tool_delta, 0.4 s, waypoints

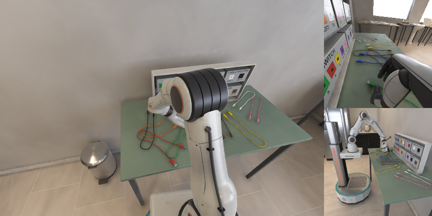R 142 688 600, 14 88 45, 96 -1 -29, 13, tips 24 43 155, 25 91 156, 9 62 106, -14 57 94, -30 55 85. Base. Camera 731, 0 70 72, 100 0 0

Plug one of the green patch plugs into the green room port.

R500507537500500501501t500500500i500500500m500500500r500500500l500500500 B500500500
